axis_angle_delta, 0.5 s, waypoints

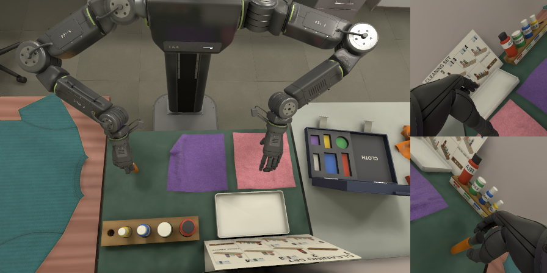R 460 -230 893, 0 0 -100, 99 12 0, 30, tips 13 17 104, 20 60 106, 5 60 105, -8 34 55, -18 33 50. L 475 237 991, 10 -1 -100, -99 14 -10, 81, tips 13 10 103, 18 -89 104, 3 -90 105, -11 -90 102, -24 -88 86. Base. Camera 718 -54 1814, -36 11 -93, 5 99 9

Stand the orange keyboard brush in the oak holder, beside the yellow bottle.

right position: 0.0 0.0 -0.4; rotation: 0.45 -0.89 0.09 0.1; gripper: 1.2; thumb: 0.0 0.7 0.0; index: 0.0 -1.3 0.0; middle: 0.0 -1.0 0.0; ring: 0.0 0.0 -0.1; little: 0.0 0.0 0.0
left position: 0.0 0.0 0.0
base: 0.0 0.0 0.0
